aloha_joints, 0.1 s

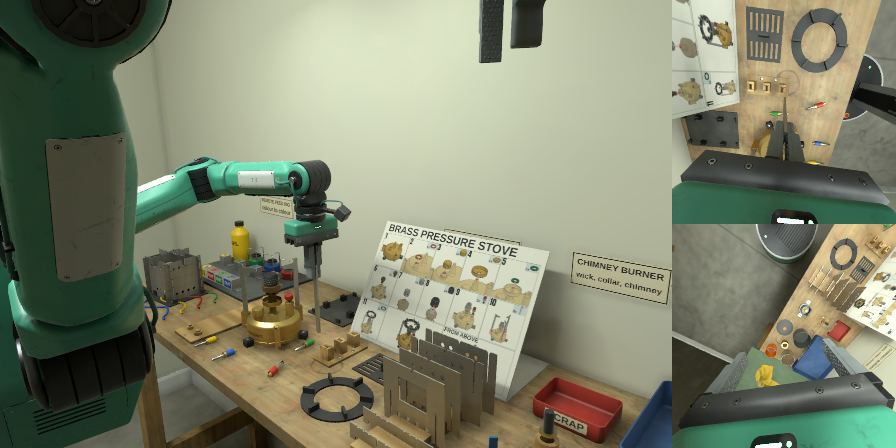R joints 3 147 6 67 -37 115 -148, 402 -535 601, 0 0 -100, 65 76 0, 110. L joints 102 24 -89 100 -78 94 -10, 541 34 207, 0 0 -100, -100 -6 0, 4. Torso joints 605. Base. Camera 36 -802 548, 55 80 -23, 82 -57 -4
[1.788, 0.413, -1.550, 1.746, -1.353, 1.636, -0.166, 0.03, 0.050, 2.558, 0.100, 1.167, -0.643, 2.004, -2.592, 1.00, 0.605, 0.000, 0.000, 0.000]

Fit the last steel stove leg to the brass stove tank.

[1.805, 0.539, -1.508, 1.871, -1.326, 1.689, -0.378, 0.00, 0.050, 2.560, 0.101, 1.167, -0.643, 2.003, -2.591, 1.00, 0.605, 0.000, 0.000, 0.000]
